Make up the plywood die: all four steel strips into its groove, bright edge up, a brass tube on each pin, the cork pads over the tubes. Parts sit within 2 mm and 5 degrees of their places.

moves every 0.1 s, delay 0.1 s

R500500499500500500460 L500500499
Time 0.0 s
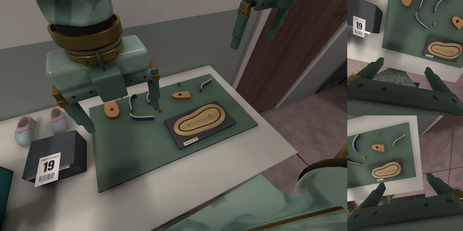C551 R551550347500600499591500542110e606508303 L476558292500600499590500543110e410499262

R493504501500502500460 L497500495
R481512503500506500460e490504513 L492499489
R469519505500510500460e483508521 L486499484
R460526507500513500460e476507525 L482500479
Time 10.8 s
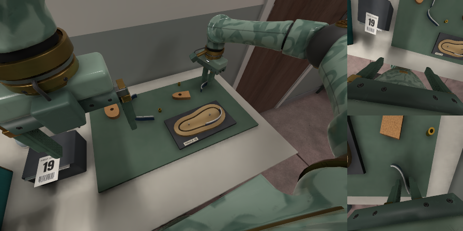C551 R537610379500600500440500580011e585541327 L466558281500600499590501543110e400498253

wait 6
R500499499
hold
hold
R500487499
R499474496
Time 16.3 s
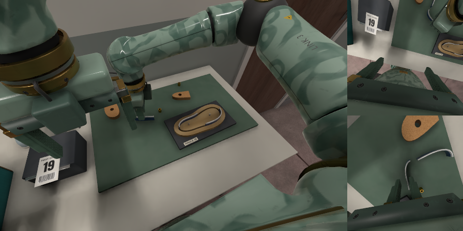C551 R472604330500600500493500600023e541531332 L466558281500600499590501543110e400498253

hold
R500500500
R501503502
R503507504500501500500
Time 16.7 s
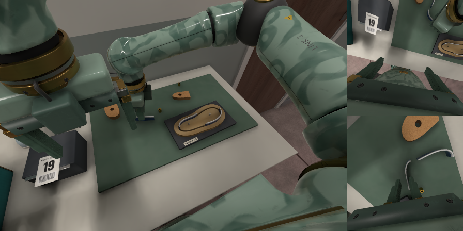C551 R472604330500600500493500600023e541531332 L466558281500600499590501543110e400498253

R502511503
R501512501
R500509499
R500505499
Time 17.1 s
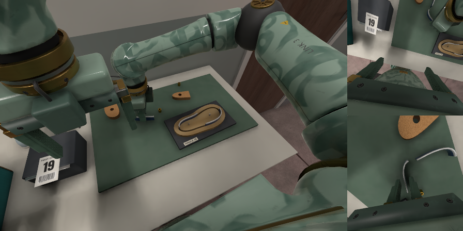C551 R473609331500600500494500600023e542534333 L466559281500600499590501543110e400498253

hold
R500501500
R500500500500500500478
hold
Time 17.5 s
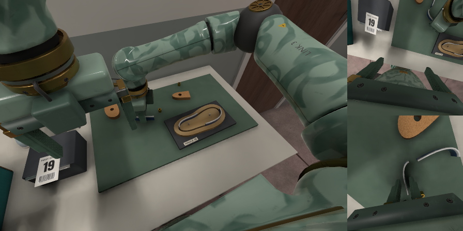C551 R473610331500600500494500600023e541535333 L466558281500600499590501543110e400498253

hold
hold
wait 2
R501486499
R504474498
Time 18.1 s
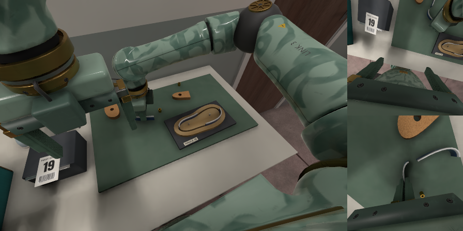C551 R473610331500600500494500600002e542533333 L466558281500600499590501543110e400498253

R518471494500497500500
R534475490500493500500
R545483487500491500500
R550492486500491499500
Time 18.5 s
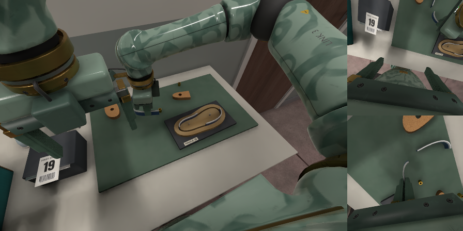C551 R482598328499600500487499599002e555527333 L466559281500600499590500543110e400498253

R551498485499490499500
R550500485499490499500
R548500486500491499500
R544502487500491499500
